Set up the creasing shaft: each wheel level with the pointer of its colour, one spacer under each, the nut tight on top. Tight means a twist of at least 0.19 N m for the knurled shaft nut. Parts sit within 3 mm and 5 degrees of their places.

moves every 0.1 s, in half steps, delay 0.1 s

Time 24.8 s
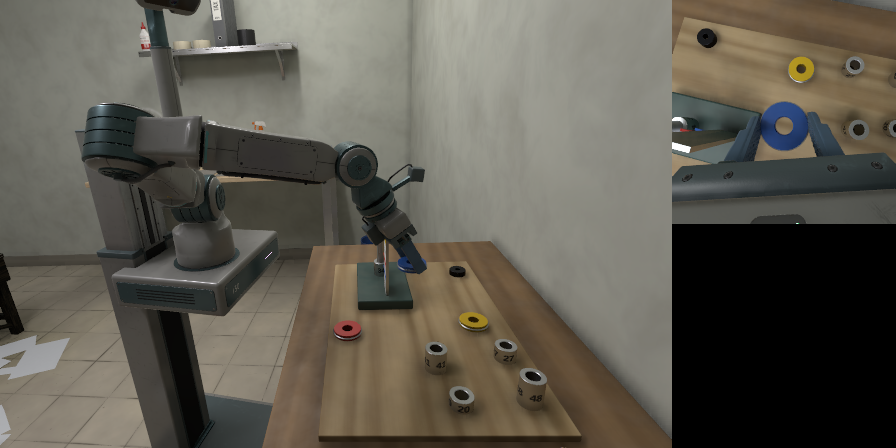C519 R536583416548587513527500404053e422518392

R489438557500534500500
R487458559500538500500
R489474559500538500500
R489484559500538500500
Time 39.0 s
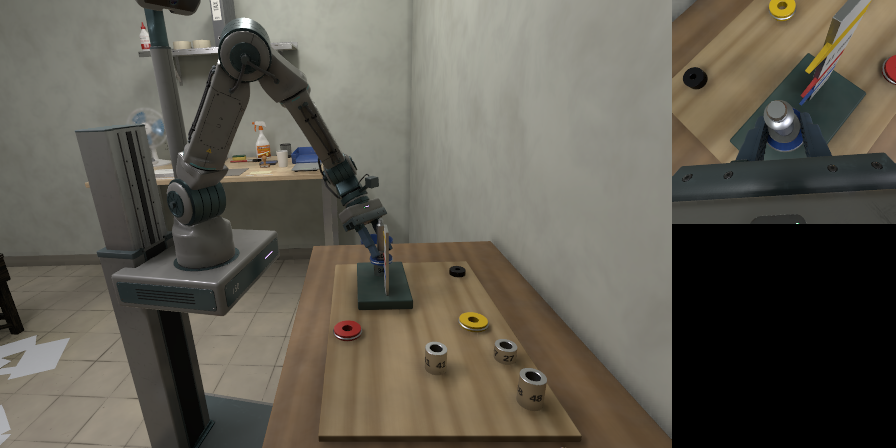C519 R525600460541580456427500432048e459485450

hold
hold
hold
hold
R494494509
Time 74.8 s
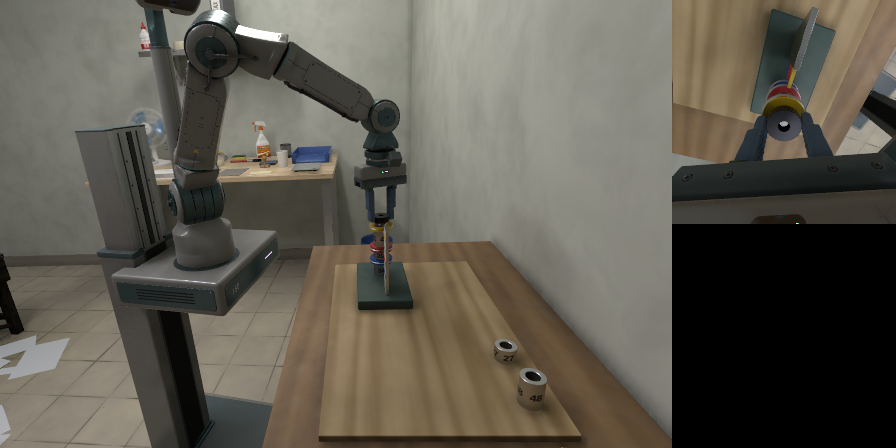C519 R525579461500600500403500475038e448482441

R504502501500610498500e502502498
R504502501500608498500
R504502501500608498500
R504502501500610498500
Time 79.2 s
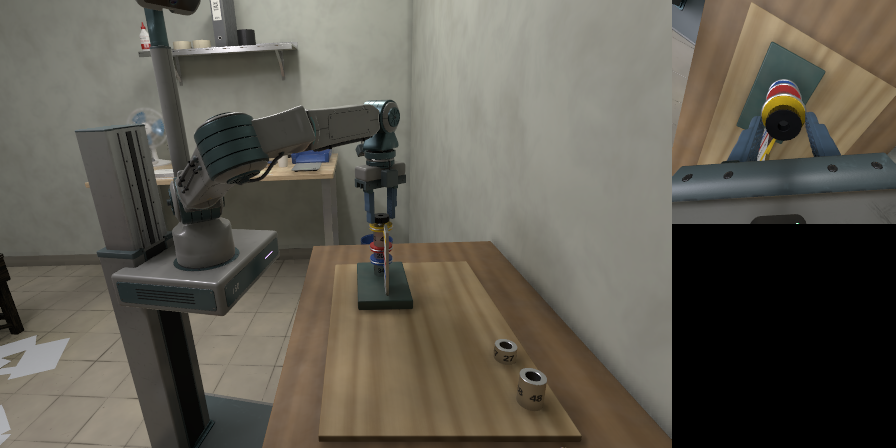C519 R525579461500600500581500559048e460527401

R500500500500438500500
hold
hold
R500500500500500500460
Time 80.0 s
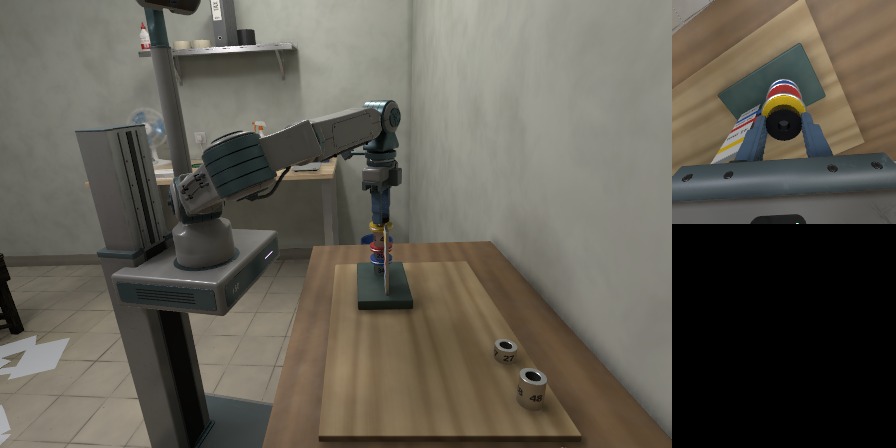C519 R525579461500600500545500589038e463532400

R500500500500544500490
R500500500500582500500
R500500500500602500500e488464510
R500500502500604500500
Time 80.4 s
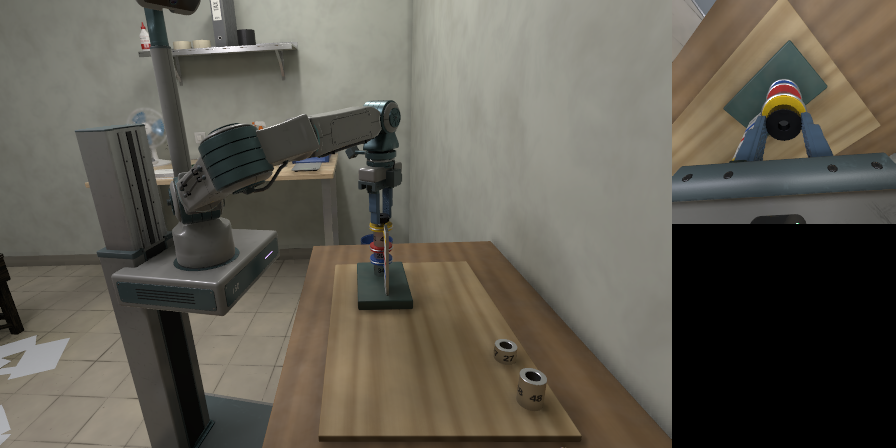C519 R525579461500600500570500571038e461528401

R500500502500604500500
R502500502500606500500e486458515
R502500502500606500500
R502500502500606500500
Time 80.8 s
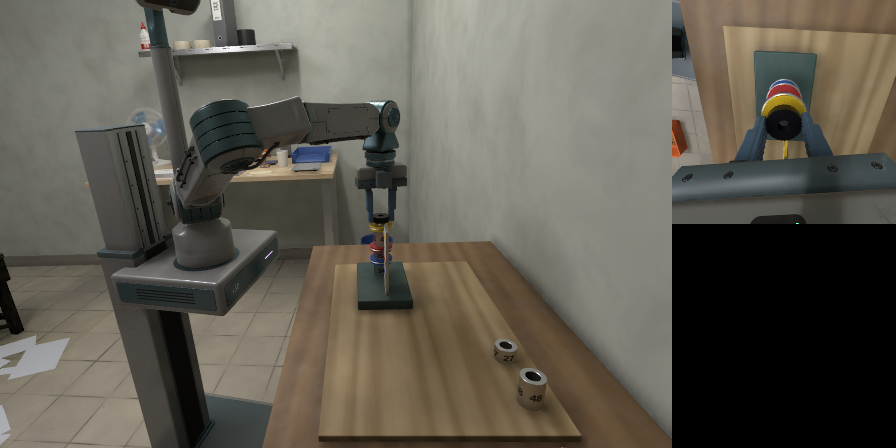C519 R525579461500600500600500501038e458520404

R504500501500606500500e487458524
R504498501500604500500
R504498501498604498500e488456528
R504500501498606498500
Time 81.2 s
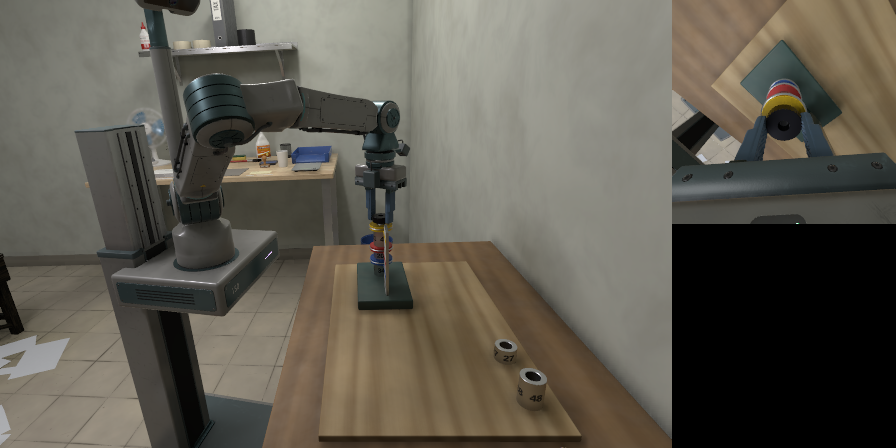C519 R524579461499600500571501430038e455510409

R504500501500606498500
R504498501498606498500
R506498501498604498500e489458541
R506498499498604498500
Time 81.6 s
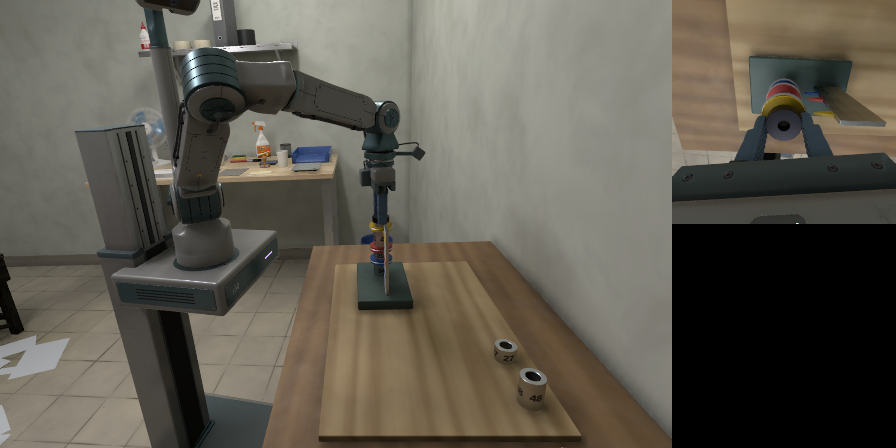C519 R524579461500600500501500400038e452500416

R504498499498606498500
R504498499498606498500
R504498499498604500500
R504498499500604500500e496468544
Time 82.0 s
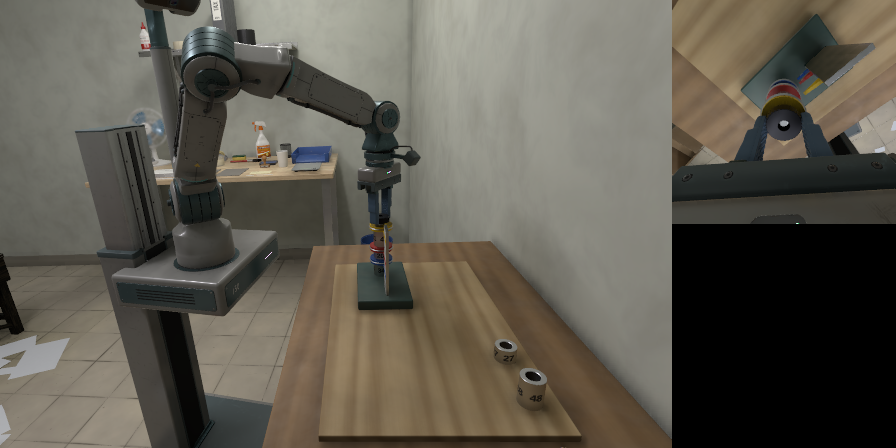C519 R524579461500600500430500429038e449492425

R504498499500606498500
R504498499498606500500
R503498497498606500500
R503498497498604500500e495480540
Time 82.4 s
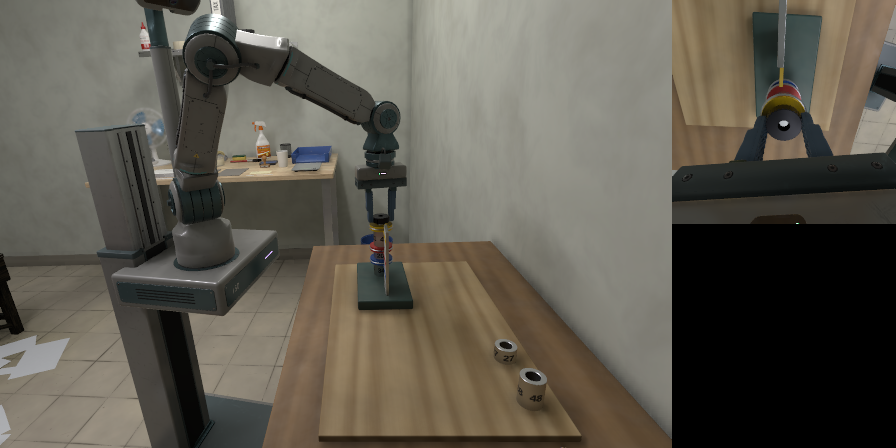C519 R525579462500600500400500499038e449485436

R502498498500604500500
R500498498500606498500
R500498498498606500500
R500498498500598500500
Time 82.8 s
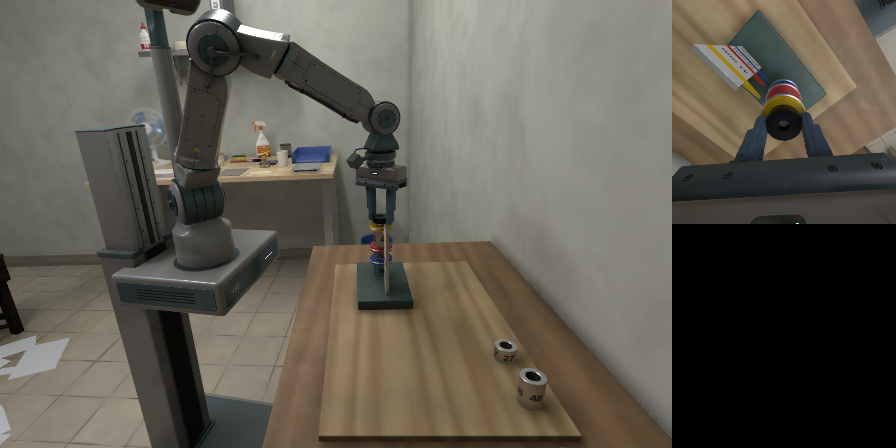C519 R525579461500600500428500570038e448481444

R500498498500562500500
hold
hold
hold
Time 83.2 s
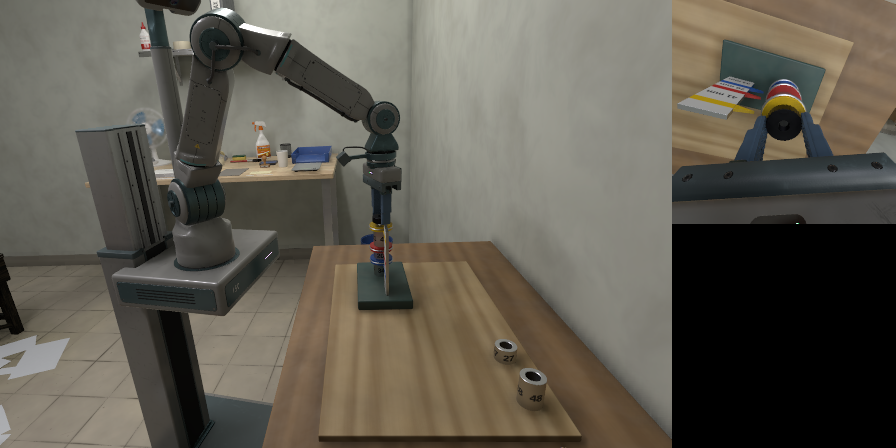C519 R525579461500600500468500595038e448479449

R500498498498500500510
hold
hold
hold
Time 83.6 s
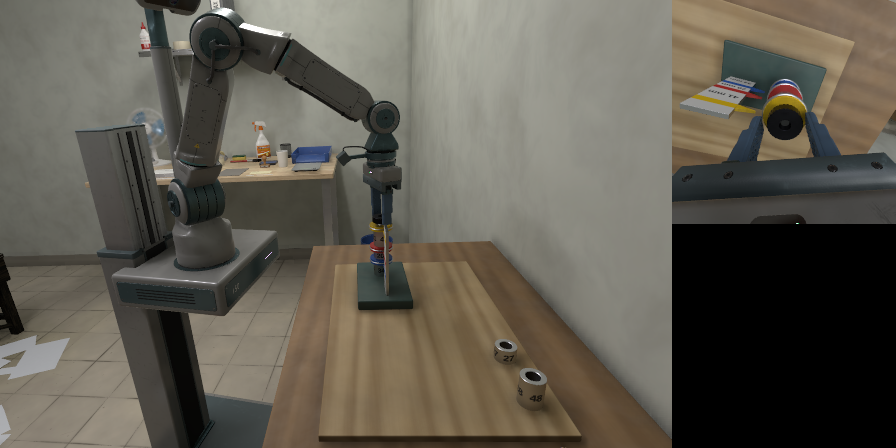C519 R525579461500600500469500595048e448479449

R500500502500476500500
R500500502500434500500
R498500500500406500500
R498500498500396502500
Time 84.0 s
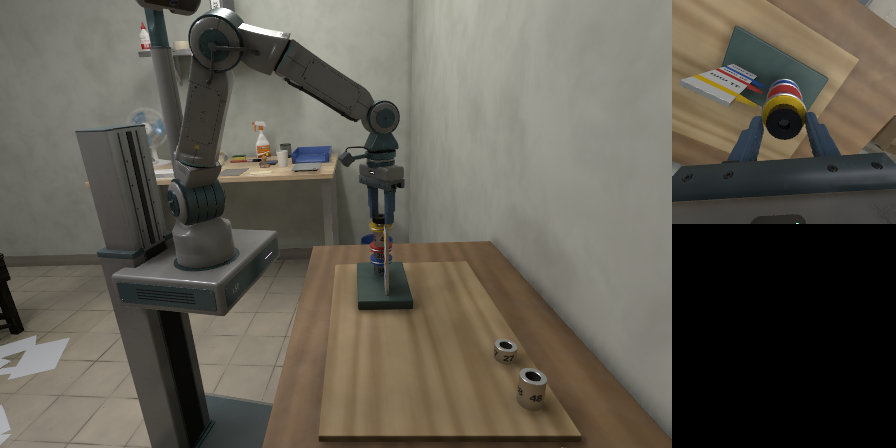C519 R525579461500600500440501580048e448480448

R500502500500394502500e504522448
R502502500500394500500e504528437
R500500498500396500500
R498498500500396500500e505528452
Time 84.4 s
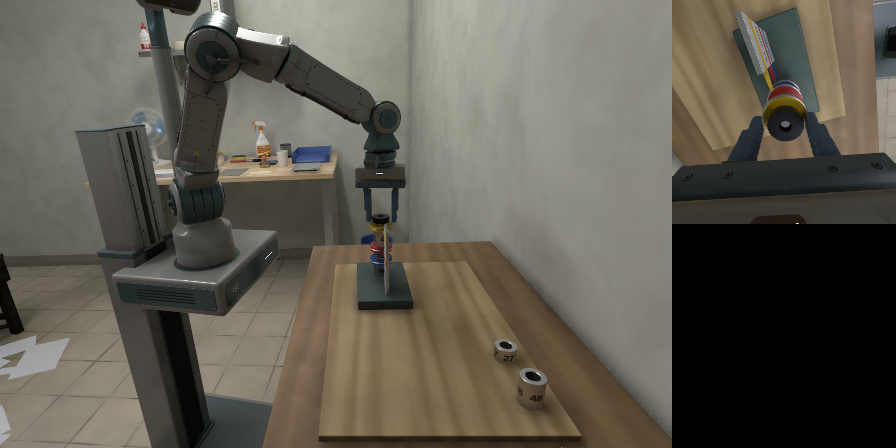C519 R525579461500600500401500514048e448484438

R500500502500396500500
R500502498500396500500
R500500500500396502500
R500500502500396502500e511540451
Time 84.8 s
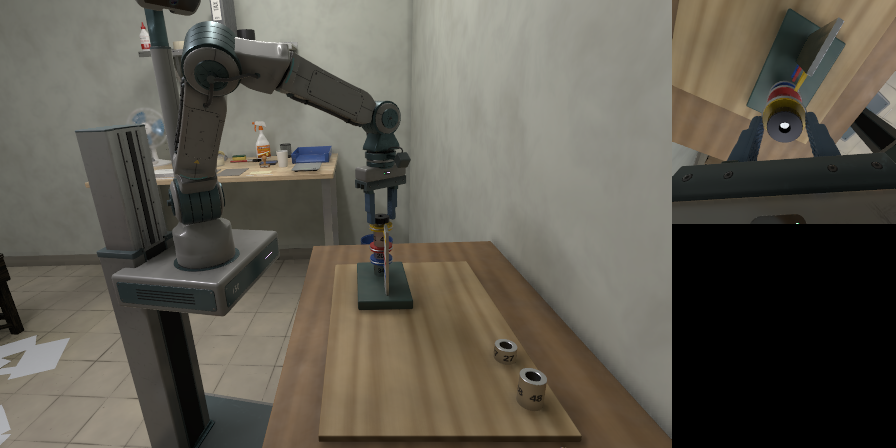C519 R525579461500600500420500441048e449490428

R500500500500394500500
R500502498500394500500
R500500500500396500500
R500500502500396500500
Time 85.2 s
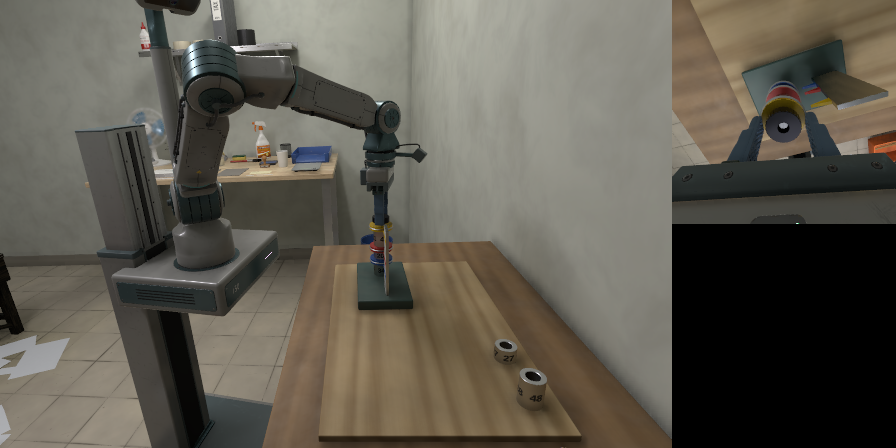C519 R525579461500600500485500401048e452498418

R500500500500396500500
R500500500500396500500
R500500500500394500500
R500500500500394502500
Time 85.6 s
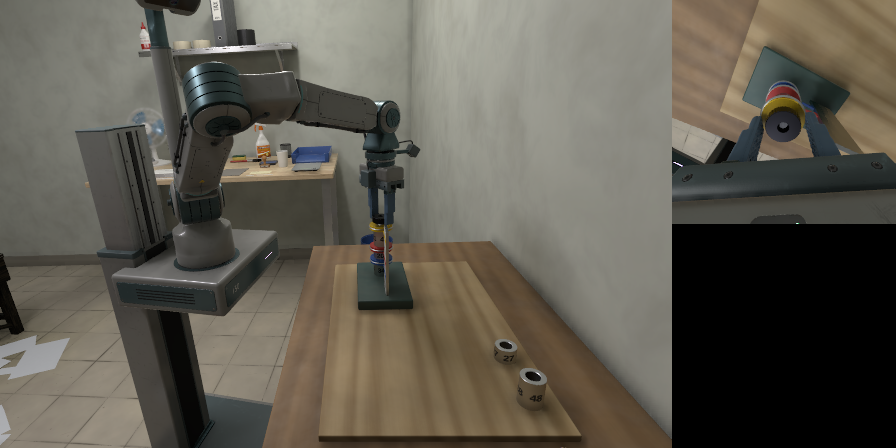C519 R525579461500600500559500419048e454507411

R500500500500396502500
R500502500500396500500e515546477
R500500500500394500500
R500500500500394500500
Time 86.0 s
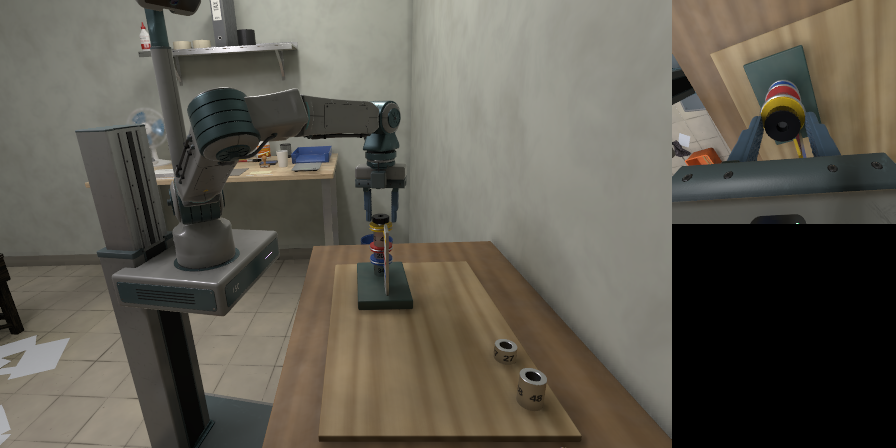C519 R525579461500600500599500485048e457516405

R500500502500396500500e516544483
R498500502500396500500
R500500500498396500500e517542489
R500500500498394500500
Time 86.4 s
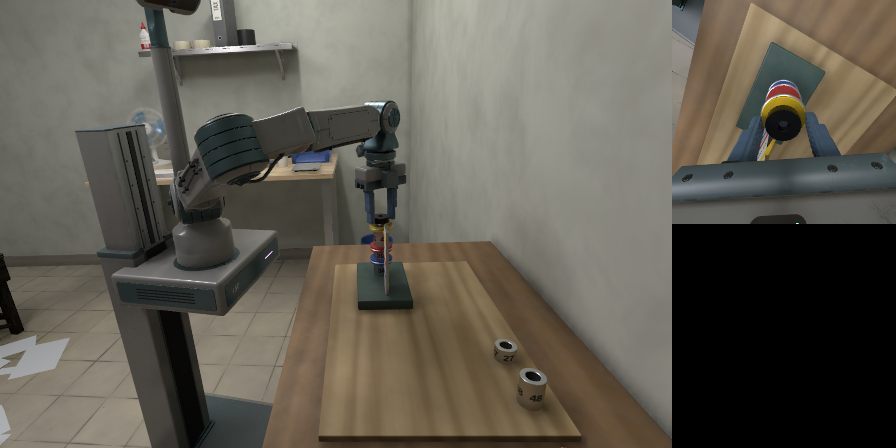C519 R525579461500600500581499559048e460526402

R500502500500418502500
R500500498500460502500
R500500500
hold
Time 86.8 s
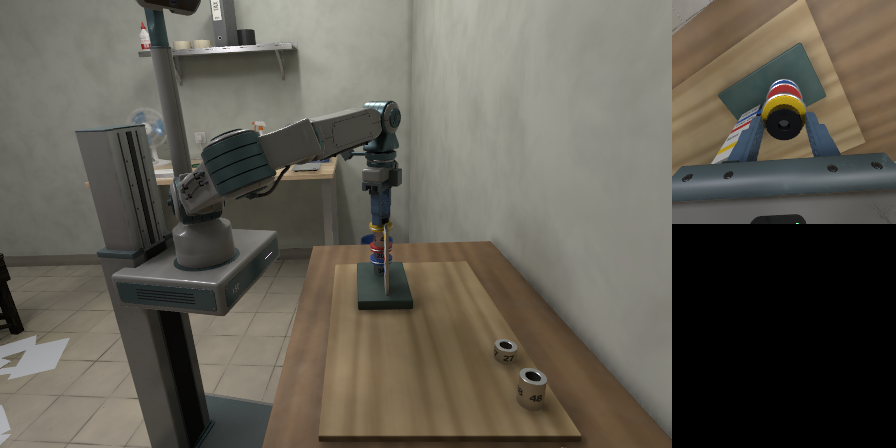C519 R525579461500600500545500589048e462531400

R500500500500500500460
R500500500500500500460
R500500500500502500460
hold
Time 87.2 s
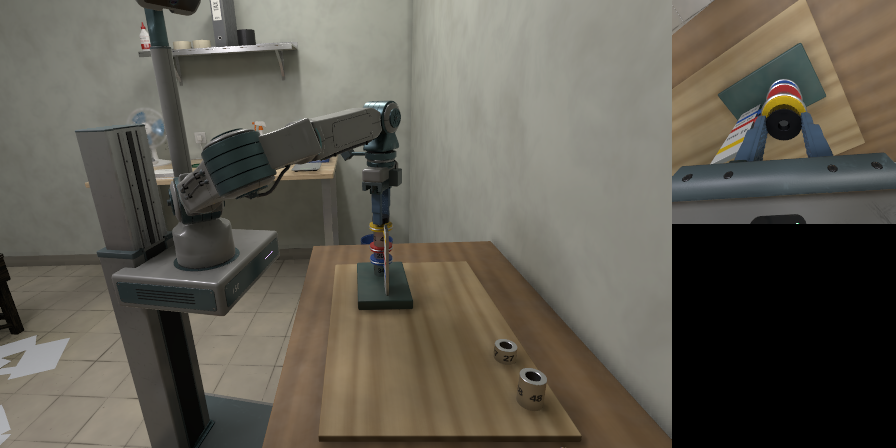C519 R525579461500600500545500589038e462531400

R500500500500524500500
R500500500500564500500e491482502
R500500500500594498500
R500500502500604498500
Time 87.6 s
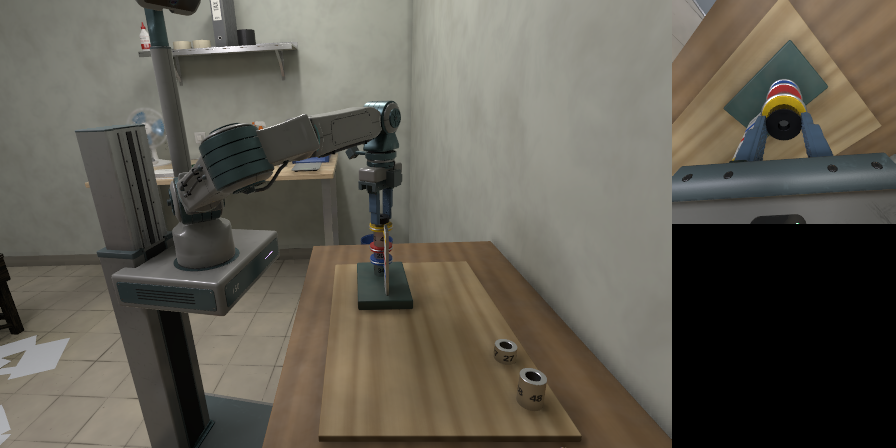C519 R525579461500600500570500571038e462529401

R500500502500606498500e485462511
R502500502500606498500
R502500502500604498500
R502500502500604498500e486458517
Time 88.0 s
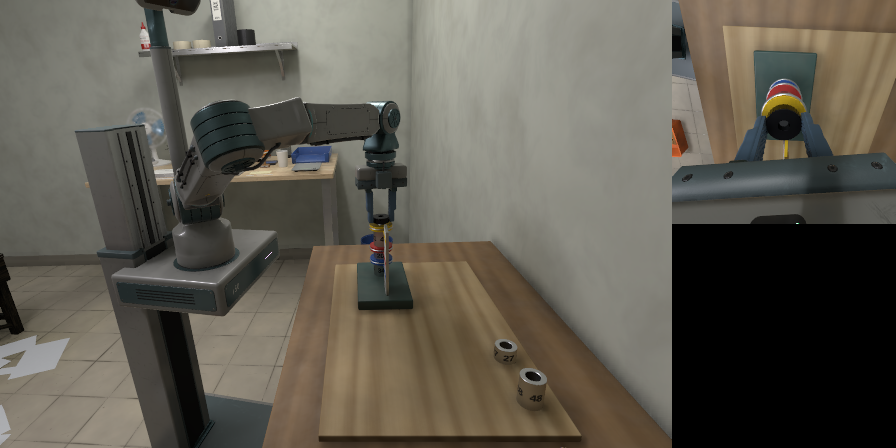C519 R525579461500600500600500491038e458518405

R502500502500606498500
R504500501500606498500
R504500501500604498500e486456528
R504500501498604498500
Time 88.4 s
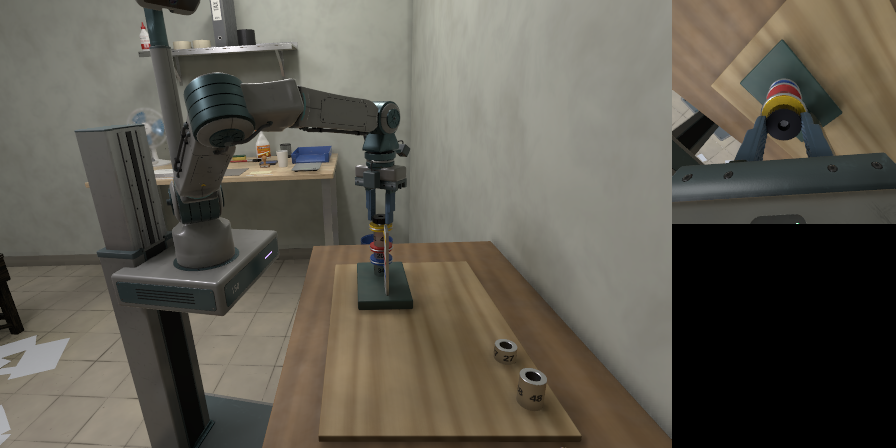C519 R524579461499600500571501430038e455511408

R504500501498606498500
R504500501498606498500e488456534
R504500501498606498500
R506500499498604498500
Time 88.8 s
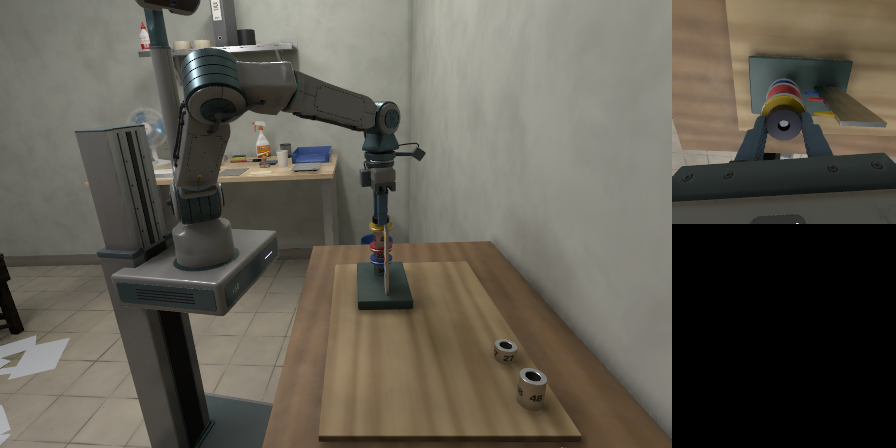C519 R524579461499600500501500400038e452502415

R504500499498604498500
R504500499498606498500e490460545
R504500499498606498500
R504500499498604500500
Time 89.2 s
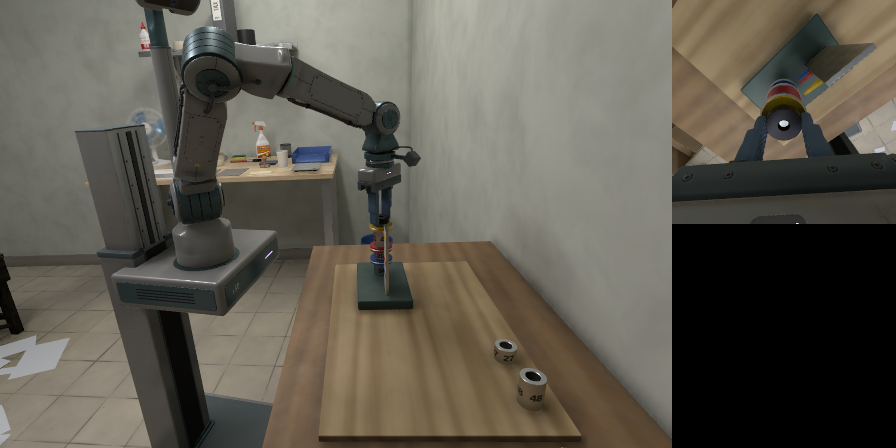C519 R524580462500600501430500429038e450493424

R504500499498604500500
R504500499498606500500
R503500497498606500500e496476544
R503500497500606500500
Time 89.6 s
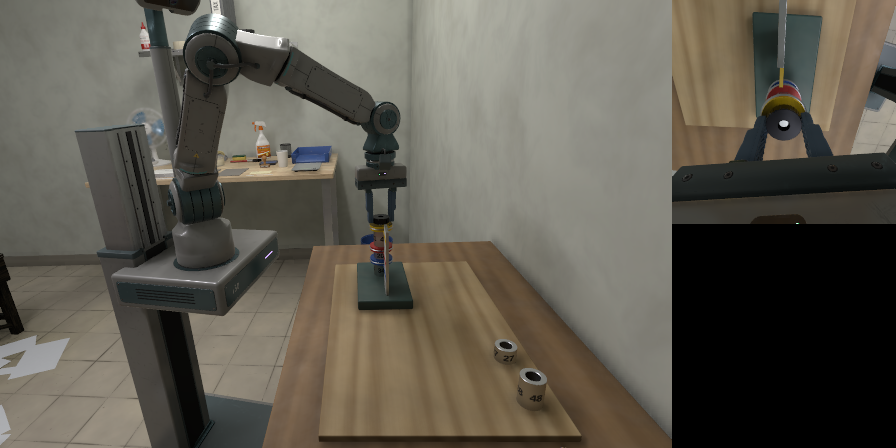C519 R525580462500600500400500499038e449485435

R502498498500604500500
R502498498498604500500
R500498498498606500500
R500498498500606500500
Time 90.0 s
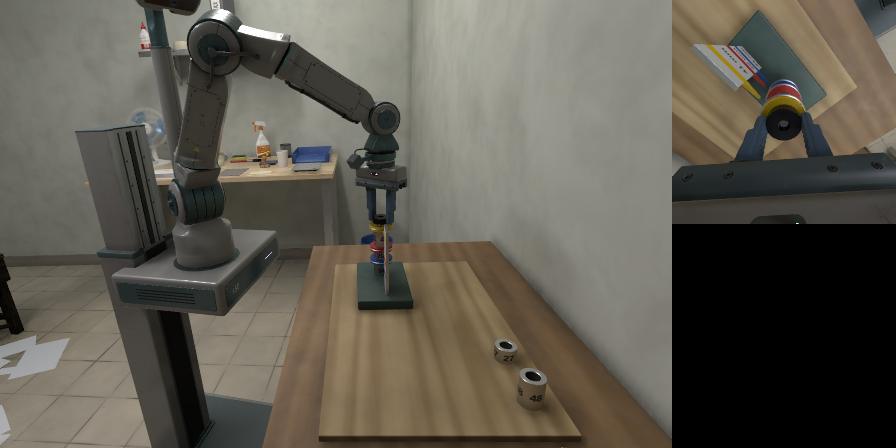C519 R525580461500600500428500570038e448481443

R500498498500582498500
R500498498498540498500
hold
hold
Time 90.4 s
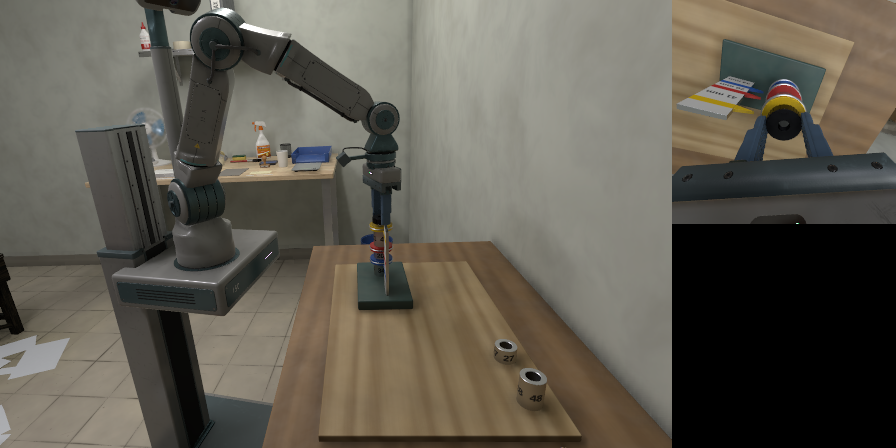C519 R525580461500600500468500595038e448479449

R500498498500500500510
hold
hold
hold
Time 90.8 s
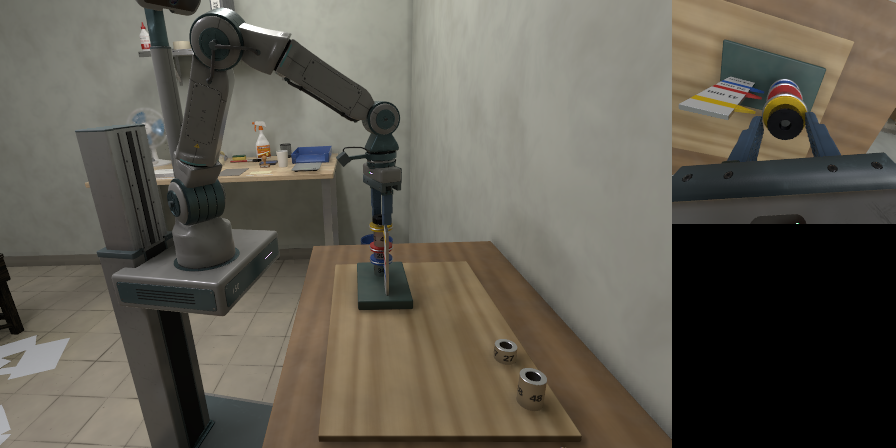C519 R525579461500600501469499595048e448479449

R500500502498492500500
R500500500498456500500
R500500500500416500500
R498502500500398502500
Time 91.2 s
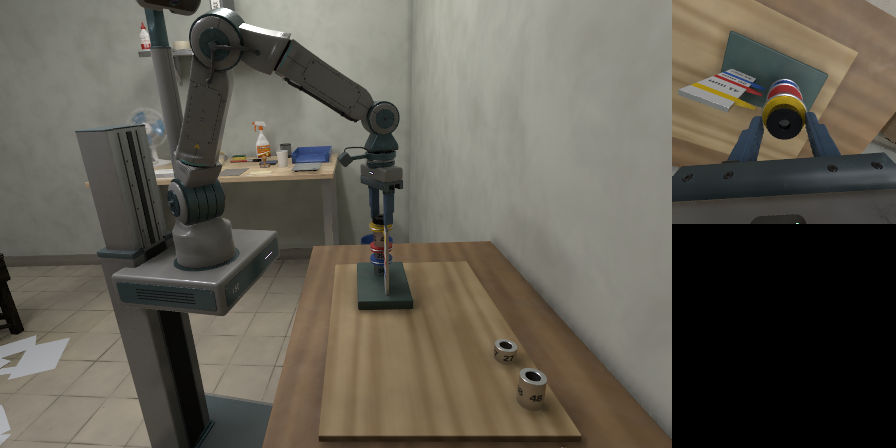C519 R525579461500600500448501586048e448479449

R498502500500396502500e503516460
R500500500500396500500e503526439
R500500498500396500500
R500500498500396500500e504528448
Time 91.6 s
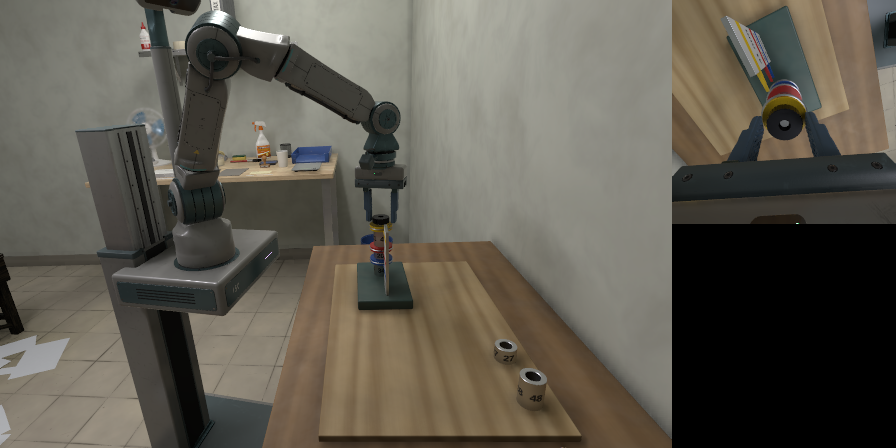C519 R525579461500600500403500524048e448483439

R500500502500394500500
R500500500500394500500
R500500500500396500500
R500500500500396500500e509538451
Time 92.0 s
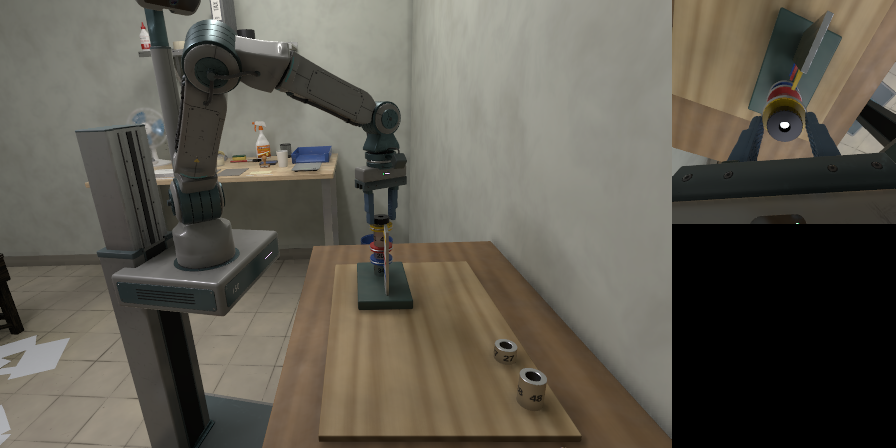C519 R525579461500600500414500448048e449489429

R500502500500396500500
R500502498500396500500
R500500500498396500500e513544458
R500500500498394500500e512538466
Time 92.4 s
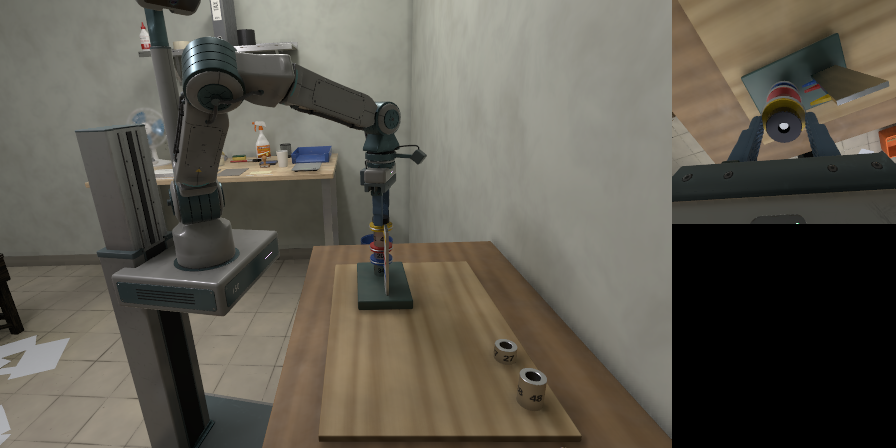C519 R525580461500600500475500403048e451497419

R500500500500394502500
R500500502500396502500
R500502502500396500500
R498502500500396500500
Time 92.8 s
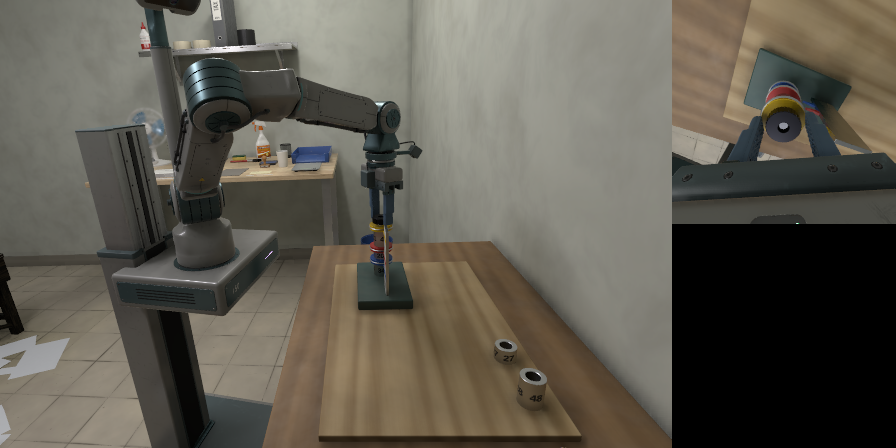C519 R525579461500600500551500414048e454506412

R498500500500396502500
R500500500500394502500e516548475
R502500500500394500500
R500500500500396500500
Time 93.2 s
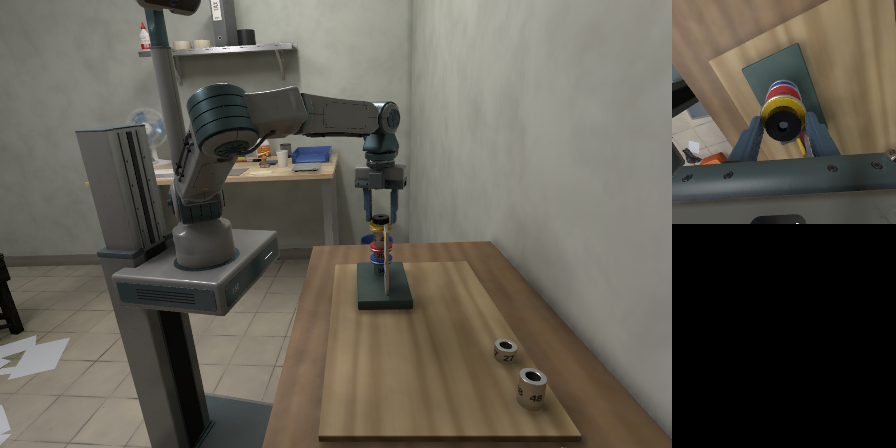C519 R525580461500600500597500475048e457515406

R500500500500396502500e517546481
R500500500500394502500
R500502500500394500500
R498500502500396500500e515542489
